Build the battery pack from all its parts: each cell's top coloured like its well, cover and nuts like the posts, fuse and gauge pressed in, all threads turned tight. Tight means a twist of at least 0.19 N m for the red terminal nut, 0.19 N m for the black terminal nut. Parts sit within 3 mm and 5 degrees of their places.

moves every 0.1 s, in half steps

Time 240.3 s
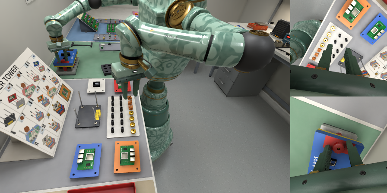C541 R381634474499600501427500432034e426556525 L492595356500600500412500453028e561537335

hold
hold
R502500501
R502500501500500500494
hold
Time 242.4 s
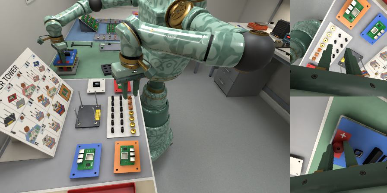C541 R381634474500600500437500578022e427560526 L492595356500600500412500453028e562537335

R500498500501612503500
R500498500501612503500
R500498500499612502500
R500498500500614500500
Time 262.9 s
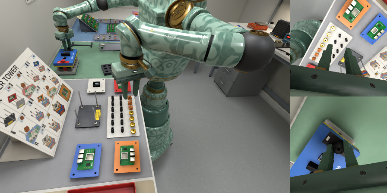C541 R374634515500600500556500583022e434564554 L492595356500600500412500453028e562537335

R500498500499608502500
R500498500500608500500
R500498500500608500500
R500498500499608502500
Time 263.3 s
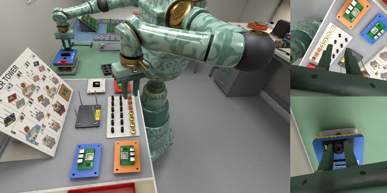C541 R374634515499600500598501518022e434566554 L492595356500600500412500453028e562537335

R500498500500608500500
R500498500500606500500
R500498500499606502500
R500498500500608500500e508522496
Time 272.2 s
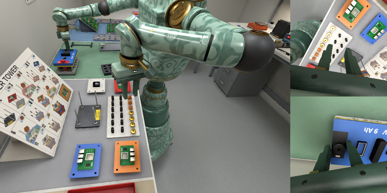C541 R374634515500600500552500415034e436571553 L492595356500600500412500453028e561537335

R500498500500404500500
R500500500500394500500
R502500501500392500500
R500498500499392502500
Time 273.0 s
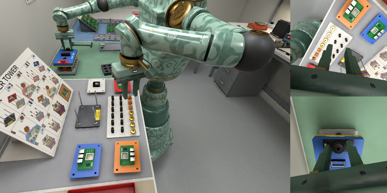C541 R374634515499600500588501548034e434565554 L492595356500600500412500453028e561537335

R500500500500392500500
R502500501500392500500
R499498502500392500500
R502498501500394500500
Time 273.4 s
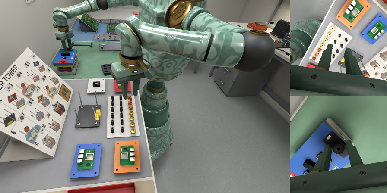C541 R374634515500600500528500596034e433563554 L492595356500600500412500453028e561537335

R500498500500394500500
R500500500500392500500
R500498500499392502500
R500498500499392502500
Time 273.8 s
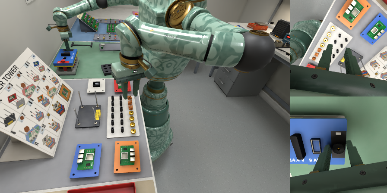C541 R374634515499600500452500588034e433560554 L492595356500600500412500453028e561537335

R501500503500392500500
R500500500500392500500
R500500500500394500500
R502498501500394500500
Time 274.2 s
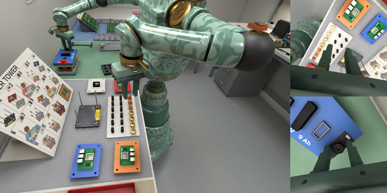C541 R374634515499600500404499528034e432558554 L492595356500600500412500453028e561537335

R502498501500392500500
R502498501500392500500
R500498500500392500500
R500498500500392500500
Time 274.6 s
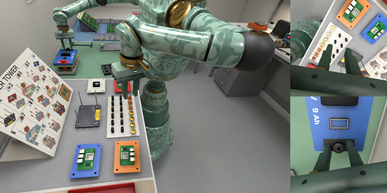C541 R374634515499600500412499452034e432556554 L492595356500600500412500453028e561537335

R500500500500392500500
R500500500500394500500
R500500500500418500500
R502500501500458500500
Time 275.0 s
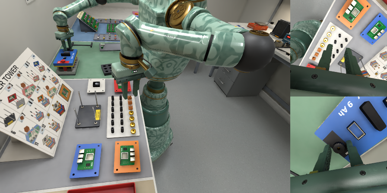C541 R374634515499600500466499406034e431555553 L492595356500600500412500453028e561537335

hold
hold
R500498500
R500498500500500500494
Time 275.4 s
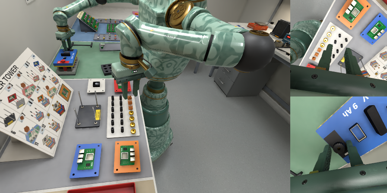C541 R374634515499600500471499404034e431555553 L492595356500600500412500453028e561537335

hold
R500500500500500500494
hold
R502500501500500500494
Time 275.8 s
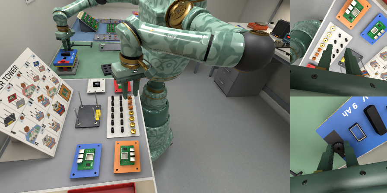C541 R374634515499600500471499404023e431555553 L492595356500600500412500453028e561537335

hold
R502498501
hold
R502498501500524500494
R502498501500566500500
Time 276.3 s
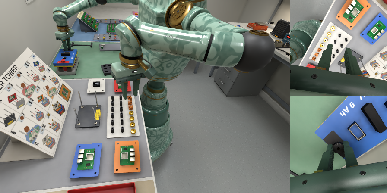C541 R374634515499600500459499409022e431555553 L492595356500600500412500453028e561537335

R502498501500596500500
R502498501500606500500
R502498501500608500500
R502498501500608500500
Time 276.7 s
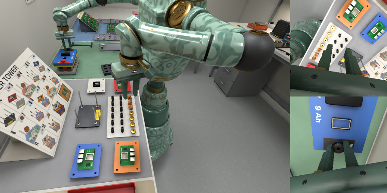C541 R374634515499600500407499463022e432556554 L492595356500600500412500453028e561537335

R500498500500608500500
R500498500500608500500
R500498500500608500500e504516501
R500498500500606500500
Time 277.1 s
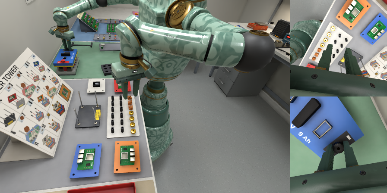C541 R374634515499600500408499539022e432559554 L492595356500600500412500453028e561537335

R500498500500608500500
R500498500500608500500
R500498500500608500500
R500498500498608499500
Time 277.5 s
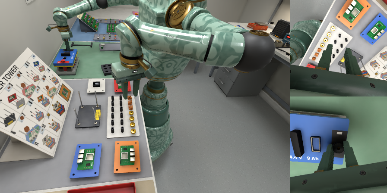C541 R374634515499600500463499593022e433561554 L492595356500600500412500453028e562537335

R498498499498608499500
R498498499500606500500
R497498501500608500500
R499498502499608502500
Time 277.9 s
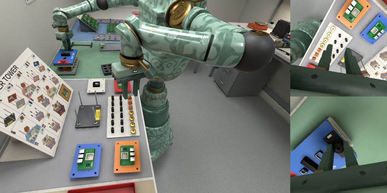C541 R374634515500600500539500592022e433563554 L492595356500600500412500453028e562537335

R499498502499608502500
R499498502500608500500
R499498502500608500500
R499498502500608500500
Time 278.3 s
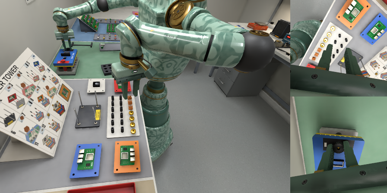C541 R374634515499600500593501538022e434566554 L492595356500600500412500453028e562537335

R499498502500608500500
R499498502500608500500
R499498502500606500500
R501498503500608500500
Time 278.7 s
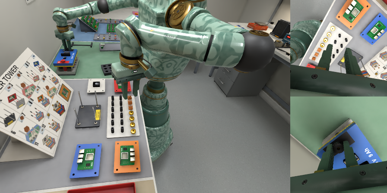C541 R374634515499600500592501461022e435568554 L492595356500600500412500453028e561537335

R501498503500608500500
R501498503500608500500
R501498503500584500500
R501498503500542500500
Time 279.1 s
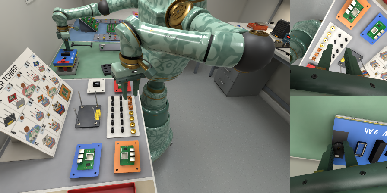C541 R374634515499600500548500413022e436571553 L492595356500600500412500453028e562537335

R502498501500512500500
hold
hold
R502498501500498500512
hold
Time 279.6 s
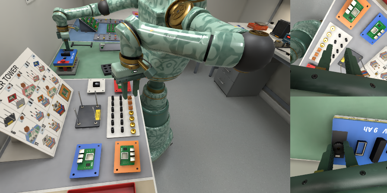C541 R374634515499600500547500412027e436571553 L492595356500600500412500453028e561537335

hold
R502498501
R500498500500476500500
R500500500500436500500
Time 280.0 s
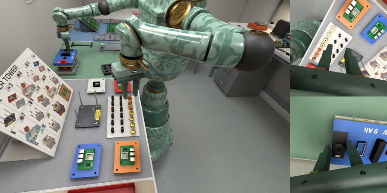C541 R374634515499600500553500415034e436571553 L492595356500600500412500453028e561537335

R500500500500406500500
R502498501500394500500
R502498501500392500500
R500498500500392500500
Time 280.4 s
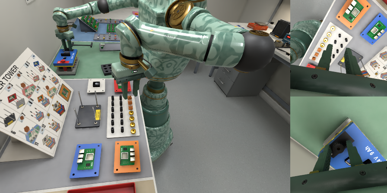C541 R374634515499600500596501471034e435568554 L492595356500600500412500453028e561537335

R500500500500392500500
R500498500500394500500
R502500501500392500500
R502498501500392500500
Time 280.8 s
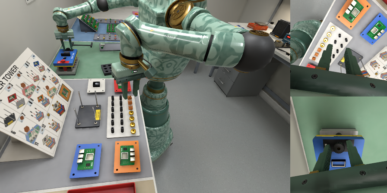C541 R374634515499600500588501548034e434565554 L492595356500600500412500453028e561537335

R500500500500392500500
R500498500500392500500
R500500500500392500500
R499498502500392500500
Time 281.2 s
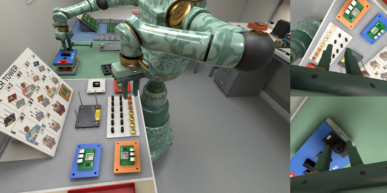C541 R374634515500600500528500596034e433562554 L492595356500600500412500453028e561537335

R500498500500392500500
R502498501500392500500
R502500501500392500500
R500500500500392500500
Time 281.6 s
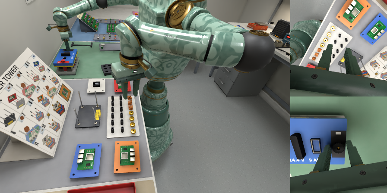C541 R374634515499600500452499588034e433560554 L492595356500600500412500453028e561537335

R500498500500392500500
R500498500500392500500
R502498501500394500500
R500498500500392500500
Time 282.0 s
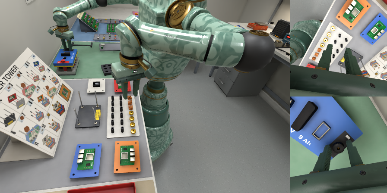C541 R374634515499600500404499528034e432558554 L492595356500600500412500453028e561537335

R500500500500392500500
R500500500500392500500
R502500501500416500500
R502500501500458500500
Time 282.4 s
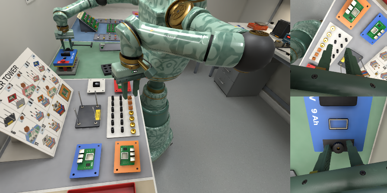C541 R374634515499600500410499457034e432556554 L492595356500600500412500453028e561537335

hold
hold
R500498500500500500494
hold
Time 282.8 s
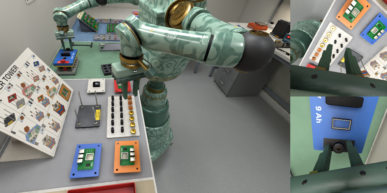C541 R374634515499600500412499453033e432556554 L492595356500600500412500453028e561537335

hold
R502500501500500500494
hold
R500500500500500500494
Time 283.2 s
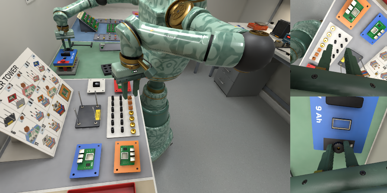C541 R374634515499600500412499453023e432556554 L492595356500600500412500453028e561537335

hold
R500500500500500500494
R500500500500508500500
R500500500500546500500
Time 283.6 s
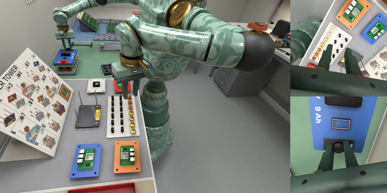C541 R374634515499600500409499458022e432556554 L492595356500600500412500453028e561537335

R500500500498588499500
R500500500498608499500
R500500500500612500500
R500500500500612500500e504516501
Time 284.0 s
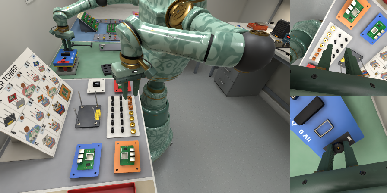C541 R374634515499600500406499533022e432558554 L492595356500600500412500453028e562537335

R500500500500614500500
R500500500498614499500
R500500500498614499500
R500500500500612500500
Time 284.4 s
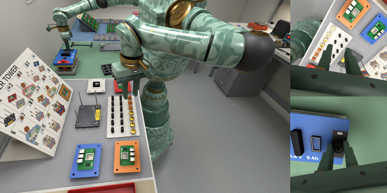C541 R374634515499600500461500592022e433561554 L492595356500600500412500453028e562537335

R500498500500612500500
R500498500500614500500
R500498500500614500500
R500498500500614500500
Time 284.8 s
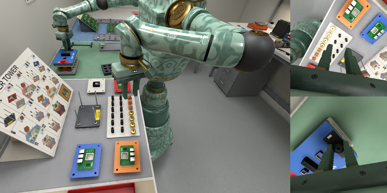C541 R374634515499600500541500591022e433563554 L492595356500600500412500453028e562537335

R500498500500614500500
R500498500500612500500
R500498500500612500500
R500498500499612502500
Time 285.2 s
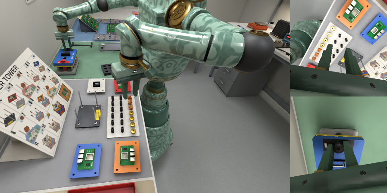C541 R374634515499600500594500533022e434565554 L492595356500600500412500453028e562537335

R500498500499606502500
R500498500500568500500
R500498500500528500500
hold
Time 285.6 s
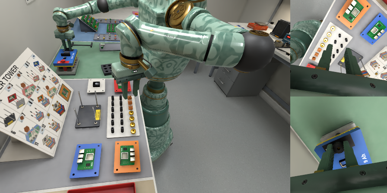C541 R374634515499600500600501494022e435567554 L492595356500600500412500453028e561537335

hold
R500498500500502500510
R500498500500502500509
hold
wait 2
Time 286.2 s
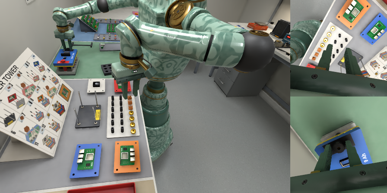C541 R374634515499600500600501493031e435567554 L492595356500600500412500453028e562537335

R502500501
R502496501
R501468503
R504440506
R520436526500508500500
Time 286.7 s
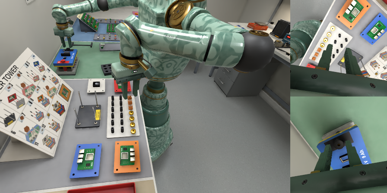C541 R374628515499600500600501493031e434564556 L492595356500600500412500453028e561537335

R539454552500516500500
R549486571498520499500
R557516580499522497500
R558530582501524498500
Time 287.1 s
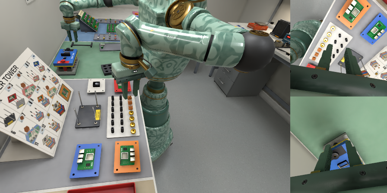C541 R384624529499600500598501480031e443562571 L492595356500600500412500453028e562537335

R558530580500524500500
R558532580500524500500
R558532580501524498500
R558530580501524498500
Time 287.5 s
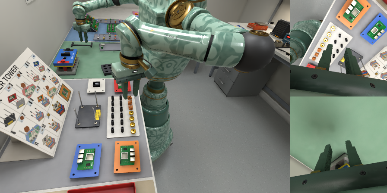C541 R396631545499600500593501462031e455560585 L492595356500600500412500453028e562537335

R558530580500524500500
R558530580500524500500
R558530580498522499500
R558530580499522497500
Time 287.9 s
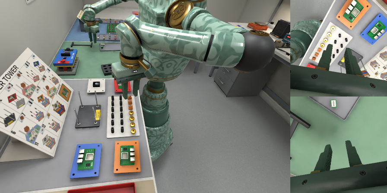C541 R408637562499600500585501447031e467554594 L492595356500600500412500453028e562537335

R557532580501522498500
R547536565500520500500
R536538549500516500500
R520526528
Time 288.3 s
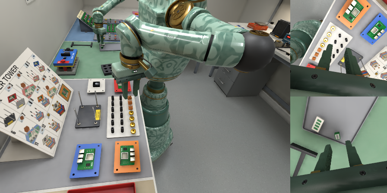C541 R418645576500600500576500435031e474548598 L492595356500600500412500453028e562537335

hold
R502500501
hold
R500498500500500500494
